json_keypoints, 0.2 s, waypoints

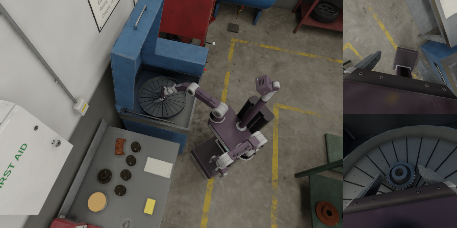R 379 -745 780, 59 -41 -69, -57 -82 0, 110. L 389 186 1126, 0 0 -100, 0 -100 0, 110. Camera 843 255 2526, -25 -38 -89, -86 51 3
{"right": {"points": [308.4, -695.5, 862.9, 416.4, -691.6, 779.6, 342.2, -798.2, 779.6]}, "left": {"points": [389.1, 186.0, 1245.6, 388.9, 121.1, 1125.5, 388.9, 251.1, 1125.7]}}

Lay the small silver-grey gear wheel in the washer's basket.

{"right": {"points": [292.4, -685.7, 911.7, 400.2, -681.6, 828.2, 326.1, -788.2, 828.2]}, "left": {"points": [389.4, 187.1, 1245.5, 389.3, 122.1, 1125.5, 389.3, 252.1, 1125.5]}}
